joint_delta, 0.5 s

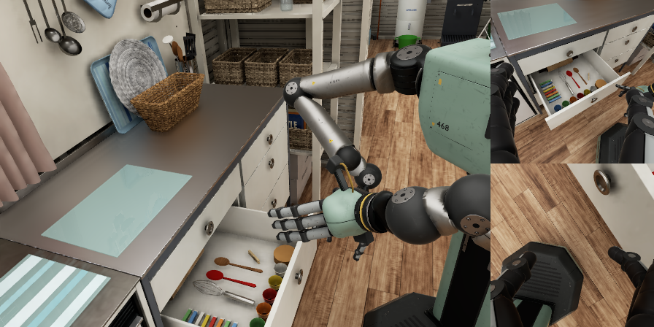R joints 69 52 -124 137 -33 -64 -141, 321 -170 235, 40 10 -91, 26 -97 0, 86, tips 0 -53 145, 23 101 131, 0 51 147, -23 102 129. L joints 68 47 -44 105 -65 17 162, 570 52 636, 17 -86 -48, -98 -19 0, 126, tips 0 76 145, 23 -74 147, 0 -74 147, -23 -74 147. Torso joints 717. Camera 868 541 1095, -29 -80 -52, -92 39 -9

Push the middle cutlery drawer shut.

R462472414397767538296501t500500500i500503497m500500500r500500500
